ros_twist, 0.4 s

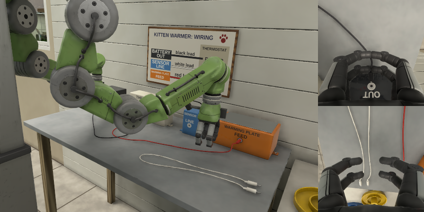R 409 -392 101, 0 0 -100, 98 19 0, 35, tips 18 -25 131, 18 25 131, -18 25 130, -18 -25 130. L 554 364 39, -7 0 -100, 6 100 0, 0, tips 18 4 131, 18 -5 131, -18 -8 129, -18 8 129. Base. Camera -308 -681 466, 78 55 -30, 58 -81 5

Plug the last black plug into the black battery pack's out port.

right_twist: {linear: {x: 0.000, y: 0.000, z: 0.000}, angular: {x: 0.00, y: 0.00, z: 0.00}}
right_gripper: {position: 0.034}
right_thumb: {thumb_x: 0.000, thumb_y: 0.000, thumb_z: 0.000}
right_index: {index_x: 0.000, index_y: 0.000, index_z: 0.000}
right_middle: {middle_x: 0.000, middle_y: 0.000, middle_z: 0.000}
right_ring: {ring_x: 0.000, ring_y: 0.000, ring_z: 0.000}
left_twist: {linear: {x: 0.027, y: 0.001, z: 0.004}, angular: {x: 0.00, y: -0.03, z: -0.01}}
left_gripper: {position: 0.000}
left_thumb: {thumb_x: 0.000, thumb_y: 0.000, thumb_z: 0.000}
left_index: {index_x: 0.000, index_y: 0.000, index_z: 0.000}
left_middle: {middle_x: 0.000, middle_y: 0.000, middle_z: 0.000}
left_ring: {ring_x: 0.000, ring_y: 0.000, ring_z: 0.000}
cmd_vel: {linear: {x: 0.000, y: 0.000}, angular: {z: 0.000}}
